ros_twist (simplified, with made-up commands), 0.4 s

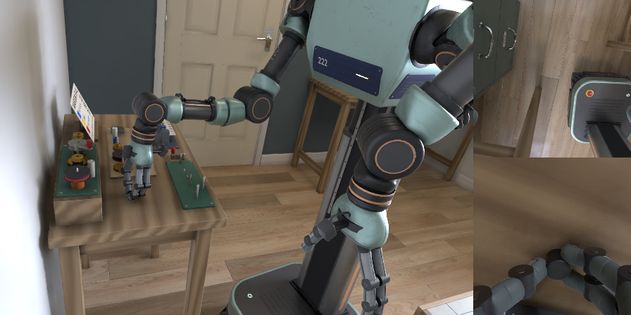R 600 -177 20, 20 5 -98, -26 97 0, 10, tips 0 -12 145, 12 16 146, -12 16 146. L 411 362 167, 0 0 -100, 0 -100 0, 126, tips 0 75 145, 12 -74 147, -12 -74 147. Base. Camera 808 604 561, -50 -74 -45, -86 49 15

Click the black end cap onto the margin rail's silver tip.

right_twist: {linear: {x: -0.004, y: -0.003, z: 0.074}, angular: {x: 0.06, y: 0.01, z: -0.07}}
right_gripper: {position: 0.000}
right_thumb: {thumb_x: 0.000, thumb_y: 0.008, thumb_z: -0.007}
right_index: {index_x: 0.000, index_y: -0.006, index_z: -0.005}
right_middle: {middle_x: 0.000, middle_y: -0.005, middle_z: -0.005}
left_twist: {linear: {x: 0.000, y: 0.000, z: 0.000}, angular: {x: 0.00, y: 0.00, z: 0.00}}
left_gripper: {position: 0.126}
left_thumb: {thumb_x: 0.000, thumb_y: 0.000, thumb_z: 0.000}
left_index: {index_x: 0.000, index_y: 0.000, index_z: 0.000}
left_middle: {middle_x: 0.000, middle_y: 0.000, middle_z: 0.000}
cmd_vel: {linear: {x: 0.000, y: 0.000}, angular: {z: 0.000}}
